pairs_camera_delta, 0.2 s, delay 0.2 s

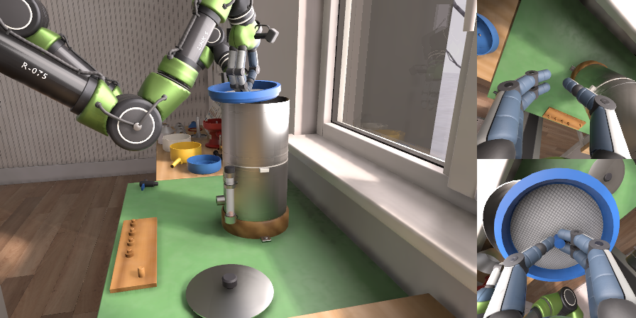R 16 -168 823, 1 96 29, -54 25 -80, 3, tips 0 -10 144, 12 10 146, -12 10 146. L -4 -138 1090, 9 95 28, 64 16 -75, 18, tips 0 18 145, 12 -17 146, -12 -17 146. Base. Camera 452, -1 -96 -29

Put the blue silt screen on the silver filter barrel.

R: position x=+16 y=-3 z=+23 rotation rx=-0.4 ry=-0.1 rz=+0.4 grip=-3 thumb thumb_x=+0 thumb_y=+17 thumb_z=-8 index index_x=+0 index_y=-15 index_z=-6 middle middle_x=+0 middle_y=-15 middle_z=-7 | L: position x=+0 y=+0 z=+0 grip=+1 thumb thumb_x=+0 thumb_y=+0 thumb_z=+0 index index_x=+0 index_y=+0 index_z=+0 middle middle_x=+0 middle_y=+0 middle_z=+0 | base forward=+0 left=+0 turn_left=+0.0
